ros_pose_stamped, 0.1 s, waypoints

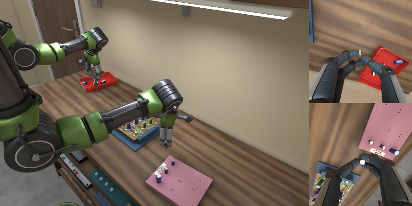R 481 -289 873, -5 -4 -100, -85 -53 6, 2, tips 0 -10 144, 12 10 146, -12 9 146. L 566 293 894, -2 -5 -100, -18 98 -5, 0, tips 0 10 144, 12 -15 147, -12 1 143. Base. Camera 38 -633 1415, 61 56 -56, 68 -73 1
right_pose: {position: {x: 0.4814, y: -0.2889, z: 0.8732}, orientation: {x: 0.874, y: -0.485, z: -0.010, w: 0.031}}
right_gripper: {position: 0.0022}
right_thumb: {thumb_x: 0.0000, thumb_y: -0.0097, thumb_z: 0.1444}
right_index: {index_x: 0.0115, index_y: 0.0101, index_z: 0.1462}
right_middle: {middle_x: -0.0115, middle_y: 0.0090, middle_z: 0.1464}
left_pose: {position: {x: 0.5664, y: 0.2930, z: 0.8944}, orientation: {x: 0.090, y: -0.996, z: 0.024, w: 0.012}}
left_gripper: {position: 0.0000}
left_thumb: {thumb_x: 0.0000, thumb_y: 0.0095, thumb_z: 0.1441}
left_index: {index_x: 0.0115, index_y: -0.0146, index_z: 0.1471}
left_middle: {middle_x: -0.0115, middle_y: 0.0010, middle_z: 0.1433}
base: {forward: 0.0000, left: 0.0000, turn_left: 0.000}

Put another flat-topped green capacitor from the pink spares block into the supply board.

right_pose: {position: {x: 0.4847, y: -0.2142, z: 0.8734}, orientation: {x: 0.940, y: -0.338, z: -0.009, w: 0.036}}
right_gripper: {position: 0.0000}
right_thumb: {thumb_x: 0.0000, thumb_y: 0.0003, thumb_z: 0.1400}
right_index: {index_x: 0.0115, index_y: 0.0022, index_z: 0.1432}
right_middle: {middle_x: -0.0115, middle_y: 0.0010, middle_z: 0.1427}
left_pose: {position: {x: 0.5793, y: 0.3525, z: 0.8947}, orientation: {x: 0.099, y: -0.995, z: 0.021, w: 0.008}}
left_thumb: {thumb_x: 0.0000, thumb_y: 0.0030, thumb_z: 0.1417}
left_index: {index_x: 0.0115, index_y: 0.0004, index_z: 0.1401}
left_middle: {middle_x: -0.0115, middle_y: 0.0023, middle_z: 0.1427}
base: {forward: 0.0001, left: 0.0000, turn_left: 0.000}
